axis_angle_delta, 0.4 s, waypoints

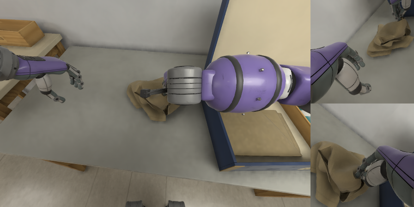R 473 -47 135, 11 0 -99, 99 -5 11, 0, tips 15 57 117, 26 51 123, 4 51 123, -12 51 121. L 418 256 213, 0 0 -100, -87 50 0, 45, tips 15 -17 124, 21 -77 125, 4 -77 125, -12 -77 122. Base. Head 0 55. Camera 169 0 508, 57 0 -82, 0 -100 0

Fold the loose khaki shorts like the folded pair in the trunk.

right position: -0.3 1.8 4.2; rotation: -0.07 -0.74 0.67 3.1; thumb: 0.4 1.2 -0.7; index: -0.5 -1.2 -0.5; middle: 0.1 -0.5 -0.2; ring: 0.0 -0.1 0.0
left position: 0.0 0.0 0.0; thumb: 0.0 -0.1 0.0; index: 0.0 0.0 0.0; middle: 0.0 0.1 0.0; ring: 0.0 0.1 0.0
base: 0.0 0.0 0.0
